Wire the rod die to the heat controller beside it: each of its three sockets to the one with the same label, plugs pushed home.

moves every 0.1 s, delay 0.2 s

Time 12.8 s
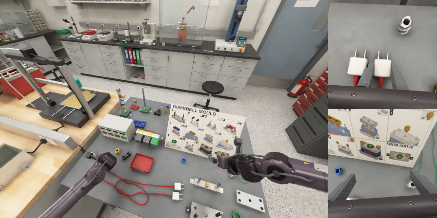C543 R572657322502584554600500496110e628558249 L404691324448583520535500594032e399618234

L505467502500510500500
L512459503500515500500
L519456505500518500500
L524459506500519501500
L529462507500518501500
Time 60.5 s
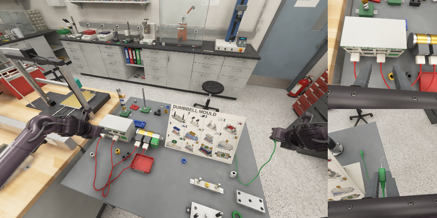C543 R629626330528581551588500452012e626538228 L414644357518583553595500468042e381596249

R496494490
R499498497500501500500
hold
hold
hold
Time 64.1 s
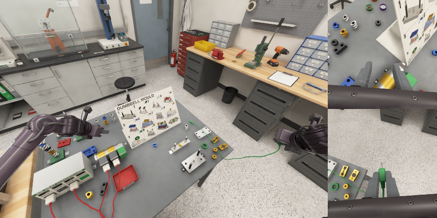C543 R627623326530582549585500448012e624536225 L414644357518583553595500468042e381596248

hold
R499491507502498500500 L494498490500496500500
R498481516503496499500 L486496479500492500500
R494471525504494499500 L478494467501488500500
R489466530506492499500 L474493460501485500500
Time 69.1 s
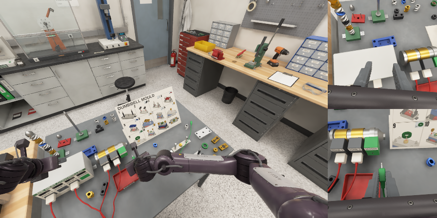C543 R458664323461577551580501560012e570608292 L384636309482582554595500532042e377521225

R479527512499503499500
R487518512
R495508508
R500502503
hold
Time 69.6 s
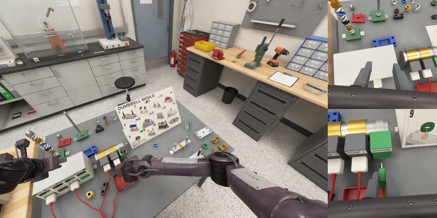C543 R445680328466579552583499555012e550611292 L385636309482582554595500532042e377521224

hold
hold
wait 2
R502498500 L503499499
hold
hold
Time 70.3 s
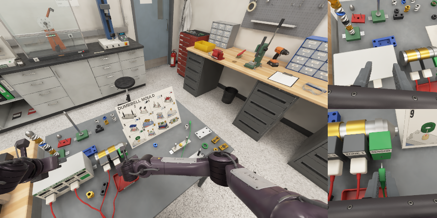C543 R445680329466579552583500555012e550610292 L384636309482582554595500532042e377521224

hold
R499500503499500500500
R497499506
R496499506
R497499506
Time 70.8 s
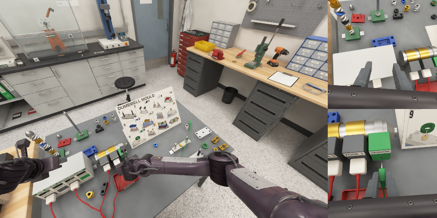C543 R445680330466579551583500555012e549610292 L385636309482582554595500532042e377521225

R497499506
R497499506
R495499508
R493499512
R492500513
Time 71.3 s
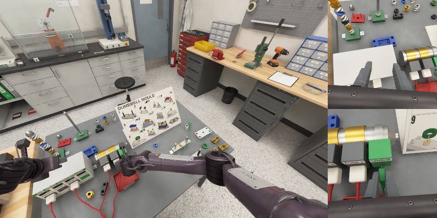C543 R442680334466579551583500555012e545610293 L385636310482582554595500532042e376521225

R491500515
R493500513
R494500512
R496500508
R499500504
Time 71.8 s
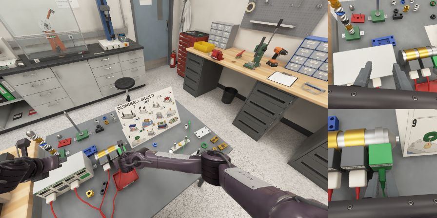C542 R440680337467580550583499555012e541609294 L384635311482582555595500532042e375522227

R501500501
R502500498
R502499498
R502499498
hold
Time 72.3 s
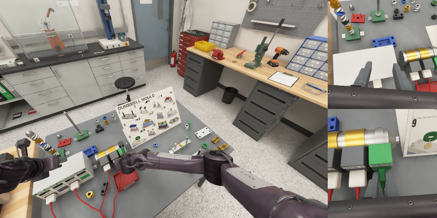C543 R442680335466579551583500555012e545609293 L384636310482582554595500532042e376522225

hold
R502499498500500500515
hold
hold
hold
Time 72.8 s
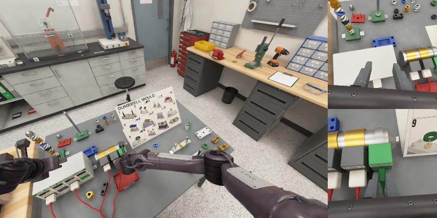C543 R442680334466579551583500555012e546609292 L385636309482582554595500532042e377521224

R502498498 L503499500500500501493
R504492495 L510501504
R508484491 L521505509500502500500
R515474487500502500500 L535509514500504500500
R522469486500503500500 L544511516500504500500
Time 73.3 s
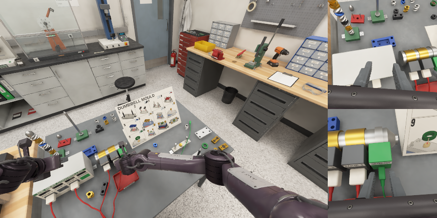C543 R443677333466579551583500555027e549610293 L388636311482582554595500531035e375526226

R524475490500503500500 L540510513500503500500
R524484497500503500500 L530508508500503500500
R523489499499503500500 L524508506501503499500
R525491501499503500500 L525508508501503499500
R534492504500504499500 L535507512500503500500e517589503
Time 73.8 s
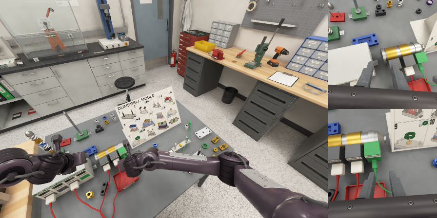C543 R453666328468579552586500552027e558611291 L405642318486582555597500525035e368553227

R542493508500504499500e530503489 L545505516500503500500
R547494510499505500500e534502487 L551502521500504500500
R549496511499505500500e534499487 L552502524500503500500
R549495511499505499500 L551503526500503500500
R549495510499505499500 L549505526500503500500
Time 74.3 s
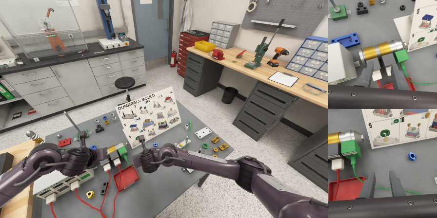C543 R472662332473580553589501545027e574612287 L425645326489582556598499519035e378595233

R548494509500505500500 L546507526500503500500e540527536
R548493509500505500500 L545509528500503500500e536519532
R548492508499505499500 L545510529500503500500
R548491507499505499500 L543511530500503500500
R546489506499505500500 L543511530500503500500
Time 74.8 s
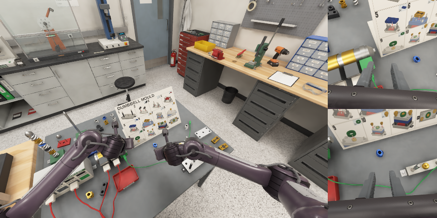C543 R499659337478581554593501536027e592609278 L450649341492582556599500514035e399613254

R542488505499504500500 L543510529500503500500
R532490502499503499500 L542509527
R520493501500503499500 L539508525501502499500
R509496500 L530506519501503499500
L519504512
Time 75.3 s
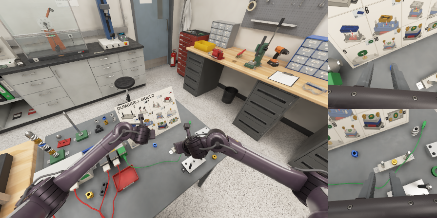C543 R521653341483582554596501529027e605601271 L474655358494583556600501509035e413611272

L509502505
hold
hold
hold
hold
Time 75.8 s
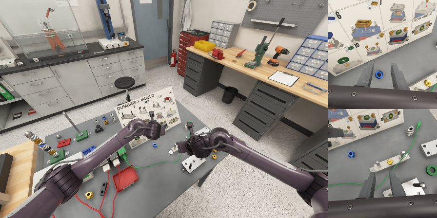C543 R524653341484582555596500528027e607600271 L484657364496582557600501506035e420608279

hold
hold
L498499499
hold
hold
hold
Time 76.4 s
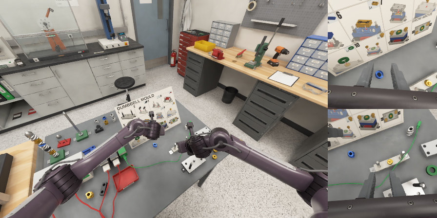C543 R524653341484582555596500528027e607600271 L484658364496582557600500506035e419608279

B500498500
B501493502
R499500499 B503484504
B506475506
R503500500 L503500500 B507467507
B509460509
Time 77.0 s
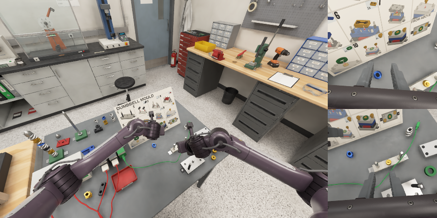C543 R524653341485582555596500528027e608600272 L485657365497582557600500506035e421608279

B510454511
B511449512
B511445513
B512443513
B513441514
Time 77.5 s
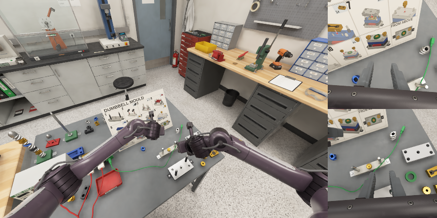C543 R524653341484582555596500528027e604600270 L484658364496582557600500506035e417608278

B513441514
B513442514
B512445513
B511449512
B509455510
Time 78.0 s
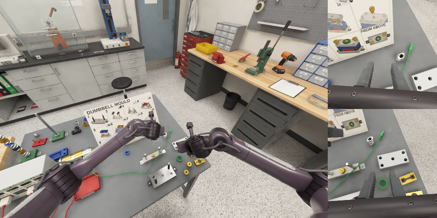C543 R523653341484582555596500528027e603600269 L484658364496582557600501506035e416608278

B508461509
B507467508
B506475506
B504484504
B501492502
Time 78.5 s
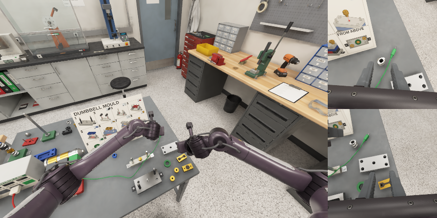C543 R523653341484582555596500528027e604600270 L483658364496582557600501506035e417608278

hold
hold
hold
hold
hold
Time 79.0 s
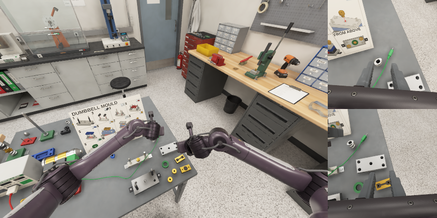C543 R523652341484582555596500528027e606600271 L484658364496582557600500506035e419608279

R500500499 L502504502500503500500
L503509503501506500500
L504512506501509500500
L505513508502511500500
R499499499 L506514508502512499500
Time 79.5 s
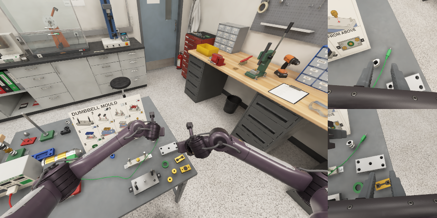C543 R523653341484582555596500528027e606600271 L485661366501582557600501498035e418606280

L506515508501511499500
L506521507501510500500
L506525506502509500500
L505520504501508499500
L503511503501506499500
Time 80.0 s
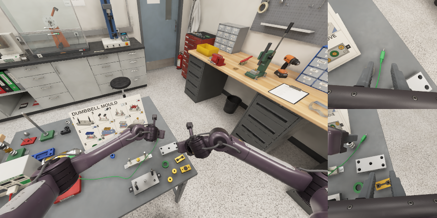C543 R523653341484582555596500528027e606600271 L489672371512580558598501478035e418603283

L501504501
hold
L499499498
hold
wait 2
L499504505500501500500
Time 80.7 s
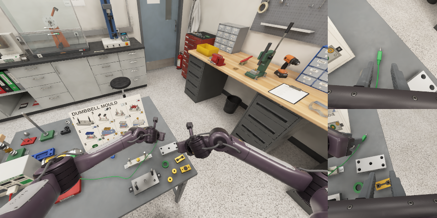C543 R523653341484582555596500528027e606600271 L490676372516580558596500473035e419603283

L498510511500502500500
L499514514500503500500
L500516514500503500500
L501517512
L501515509
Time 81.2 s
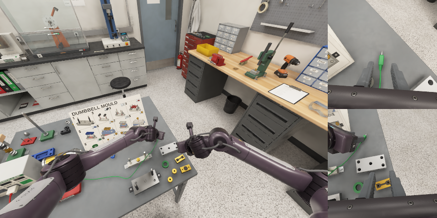C543 R523653341484582555596500528027e606600271 L490681377518580557595500470035e423602285

L501513506
L501512504
L501511502
L500508500
L499504499
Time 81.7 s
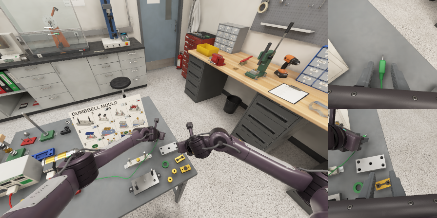C543 R523653341484582555596500528027e606600271 L491689382518580557595500469035e432603287

R499499499 L498502499500500500465
hold
hold
L498502499500500500500
hold
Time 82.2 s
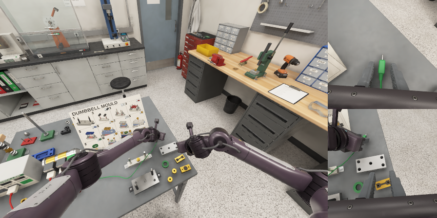C543 R523653341484582555596500528027e606600271 L491691383519580557595500469026e435603288

hold
hold
hold
L498491498500499500500
L497479496500497500500
L494465488500495499500
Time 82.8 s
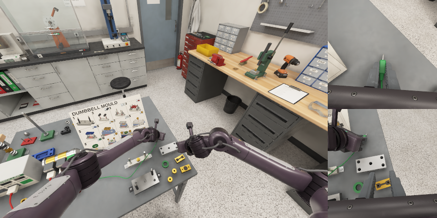C543 R523653341484582555596500528027e606600271 L491690382519580557595500469012e434603287

L489458477500492499500
L484458469500491499500
L481463463500492499500
L480467461500493499500e468504478
L479469460500493499500
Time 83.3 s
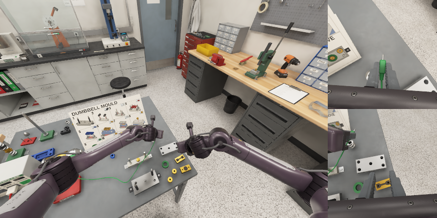C543 R523653341484582555596500528027e606600271 L486671372513580559598499481012e417602283

L477471459500494500500
L476472459500494500500
L474473460499493499500
L472473461499493499500
L469474462500494499500
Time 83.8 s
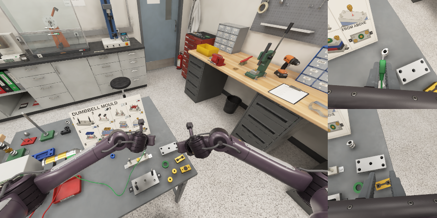C543 R524653341484582555596500528027e607600271 L472654348506579561600497494012e398604267

L467475464500494500500
L463476467500493500500
L459478471500493500500e479487484
L455481475499493500500e467467486
L452484478499493500500e462455479
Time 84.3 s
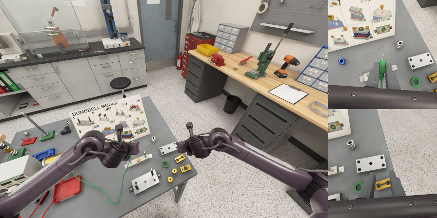C543 R524653341484582555596500528027e606600271 L454640330500579562600495506012e387602254

L449488480499494500500e462451464
L448492480500494500500e468449452
L448496482500495500500
L449500483500496500500
L450504483500496500500
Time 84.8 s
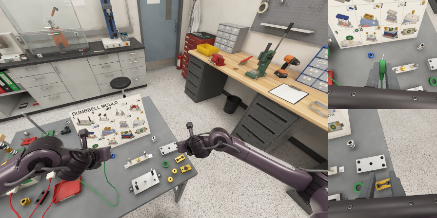C543 R524653341484582555596500528027e607600271 L426634319493579560598495517012e369573233

L451507483500496501500
L450510483500497501500
L450512482500497501500
L451513481501497501500
L452514481501497500500
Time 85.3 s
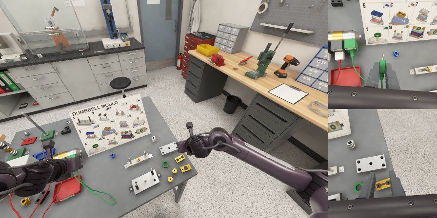C543 R524653341484582555596500528027e607600272 L398640310488580559597497524012e370536220

L452516481500497500500
L453518481500497501500
L454519480500497501500
L455520480500497501500
L456521481500497501500
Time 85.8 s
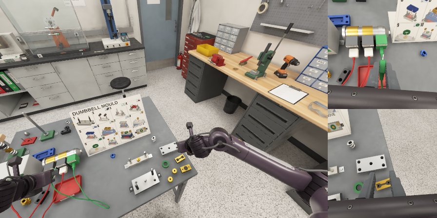C543 R524653341484582555596500528027e607600272 L375648301485580559596497529012e373529219

L456522482499497501500
L455522483499496501500
L455523483499496501500
L456525485500497501500
L458527489500496501500
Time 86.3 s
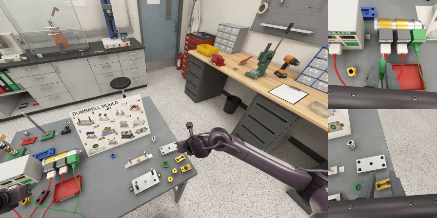C543 R524653341484582555596500528027e607600272 L349661292480580557594499534012e371535221

L462530497500495501500
L468530505500495501500
L479524509499496501500
L489514510500497500500
L497506506
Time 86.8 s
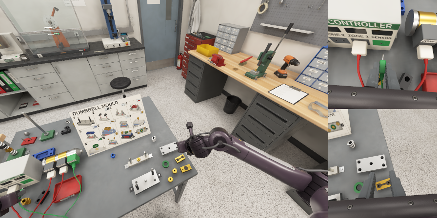C543 R524653341484582555596500528027e607600272 L328678291475580555591500542012e368556223

hold
L501498499500500501500
L501498499
hold
hold
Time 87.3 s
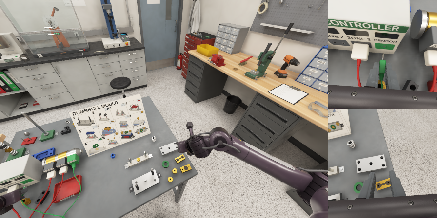C543 R524653341484582555596500528027e607600272 L326680292474580554590500543012e367559224

hold
L502498500
hold
L502498499
hold
hold
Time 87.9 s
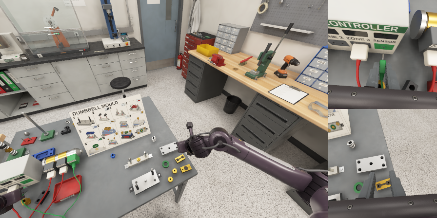C543 R524653341484582555596500528027e607600272 L327680293474580554590500543012e368558224

hold
L498499504
L496499508
L496499509
L497498507
L497498506
